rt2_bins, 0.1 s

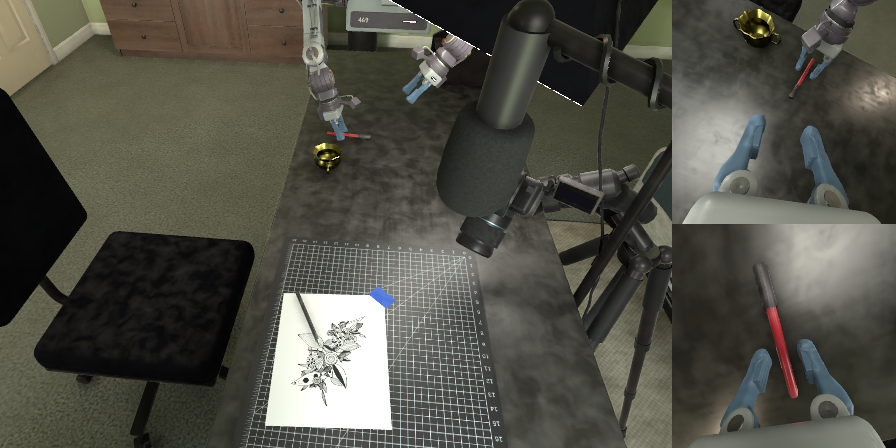R 472 -126 16, 4 34 -94, 99 -12 0, 30. L 487 72 167, 13 -63 -77, -98 -20 0, 40. Base. Camera 1660 -26 770, -71 -7 -70, -10 99 0

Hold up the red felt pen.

0 128 128 128 128 128 128 149 128 128 128 128 128 128 113 128 128 128
